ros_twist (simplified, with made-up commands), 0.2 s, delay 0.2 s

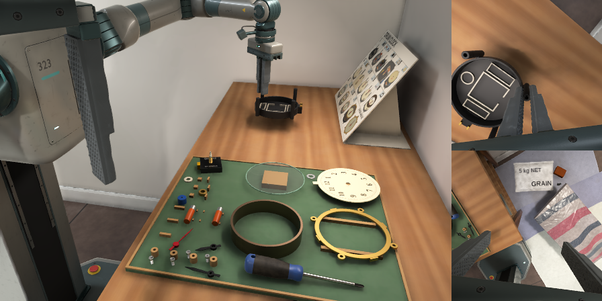R 427 -487 350, 0 0 -100, -58 -82 0, 128. L 498 522 96, 0 2 -100, -70 71 1, 12. Base. Camera 626 -665 508, -19 86 -48, 98 21 0

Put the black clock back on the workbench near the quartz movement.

right_twist: {linear: {x: 0.000, y: 0.000, z: 0.000}, angular: {x: 0.00, y: 0.00, z: 0.00}}
right_gripper: {position: 0.128}
left_twist: {linear: {x: -0.050, y: -0.195, z: -0.003}, angular: {x: 0.02, y: -0.01, z: -0.32}}
left_gripper: {position: 0.000}
cmd_vel: {linear: {x: 0.000, y: 0.000}, angular: {z: 0.00}}
